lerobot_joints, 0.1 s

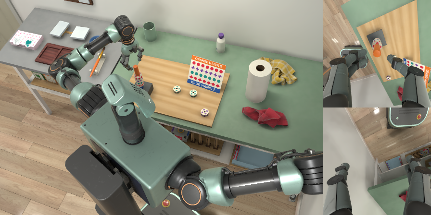R joints -46 136 124 91 -29 -37, 374 -356 154, 0 0 -100, 0 100 0, 126, tips 0 -75 146, 12 74 147, -12 74 147. L joints 8 71 110 75 -104 -163, 417 467 263, 0 0 -100, 100 -4 0, 46, tips 0 32 145, 12 -31 147, -12 -32 146. Torso joints 720. Base. Camera -185 -492 1516, 33 45 -83, 68 -72 -12
{"right_j1.pos": -46.3, "right_j2.pos": 135.8, "right_j3.pos": 123.6, "right_j4.pos": 91.5, "right_j5.pos": -28.7, "right_j6.pos": -36.8, "right_grip.pos": 100, "right_thumb_x.pos": 0.0, "right_thumb_y.pos": -74.9, "right_thumb_z.pos": 145.6, "right_index_x.pos": 11.5, "right_index_y.pos": 73.6, "right_index_z.pos": 146.7, "right_middle_x.pos": -11.5, "right_middle_y.pos": 73.6, "right_middle_z.pos": 146.7, "left_j1.pos": 8.2, "left_j2.pos": 71.0, "left_j3.pos": 109.9, "left_j4.pos": 74.5, "left_j5.pos": -104.0, "left_j6.pos": -162.7, "left_grip.pos": 37, "left_thumb_x.pos": 0.0, "left_thumb_y.pos": 31.9, "left_thumb_z.pos": 145.4, "left_index_x.pos": 11.5, "left_index_y.pos": -31.5, "left_index_z.pos": 146.7, "left_middle_x.pos": -11.5, "left_middle_y.pos": -31.8, "left_middle_z.pos": 146.5, "t1.pos": 719.7, "forward.pos": 0.0, "left.pos": 0.0, "turn_left.pos": 0.0}

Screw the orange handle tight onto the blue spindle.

{"right_j1.pos": -46.3, "right_j2.pos": 135.9, "right_j3.pos": 123.6, "right_j4.pos": 91.5, "right_j5.pos": -28.7, "right_j6.pos": -36.8, "right_grip.pos": 100, "right_thumb_x.pos": 0.0, "right_thumb_y.pos": -74.9, "right_thumb_z.pos": 145.6, "right_index_x.pos": 11.5, "right_index_y.pos": 73.6, "right_index_z.pos": 146.8, "right_middle_x.pos": -11.5, "right_middle_y.pos": 73.6, "right_middle_z.pos": 146.8, "left_j1.pos": 12.5, "left_j2.pos": 70.7, "left_j3.pos": 109.8, "left_j4.pos": 75.7, "left_j5.pos": -108.1, "left_j6.pos": -160.5, "left_grip.pos": 37, "left_thumb_x.pos": 0.0, "left_thumb_y.pos": 31.6, "left_thumb_z.pos": 145.3, "left_index_x.pos": 11.5, "left_index_y.pos": -32.2, "left_index_z.pos": 147.3, "left_middle_x.pos": -11.5, "left_middle_y.pos": -31.7, "left_middle_z.pos": 146.8, "t1.pos": 719.7, "forward.pos": 0.0, "left.pos": 0.1, "turn_left.pos": 0.0}
